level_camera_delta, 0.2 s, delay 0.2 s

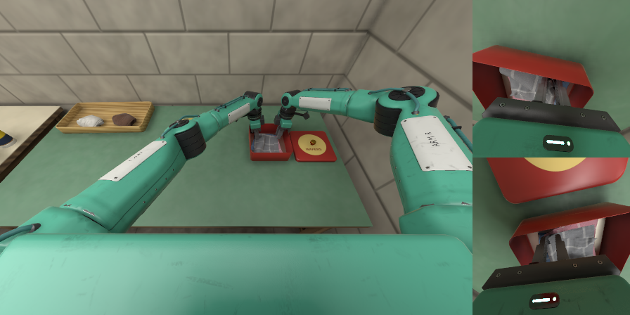R 225 620 587, -9 99 -8, 0 -8 -100, 18. L 110 621 584, 19 98 -9, 0 9 100, 17. Base. Head 0 54. Camera 665, 0 82 58, 100 0 0

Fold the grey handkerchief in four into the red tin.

R501500509500500500517 L501500510500500500518 B500500500
